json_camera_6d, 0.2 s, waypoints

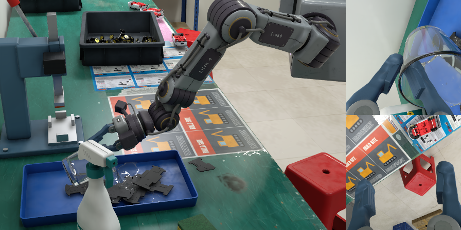R 18 -434 1593, -3 89 46, 17 -45 88, 72. L -184 72 1115, -91 40 -12, 28 80 53, 2. Base. Camera 713, 3 -89 -46
{"right": {"position": [0.018, -0.434, 1.593], "rotation": [-0.985, -0.103, 0.140, 0.171, -0.452, 0.875], "gripper": 0.072}, "left": {"position": [-0.184, 0.072, 1.115], "rotation": [-0.311, -0.449, 0.838, 0.277, 0.800, 0.532], "gripper": 0.002}, "base": [0.000, 0.000, 0.000]}

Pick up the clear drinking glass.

{"right": {"position": [0.018, -0.434, 1.593], "rotation": [-0.985, -0.103, 0.140, 0.171, -0.452, 0.876], "gripper": 0.072}, "left": {"position": [-0.178, 0.075, 1.119], "rotation": [-0.310, -0.451, 0.837, 0.156, 0.844, 0.513], "gripper": 0.000}, "base": [0.000, 0.000, 0.000]}
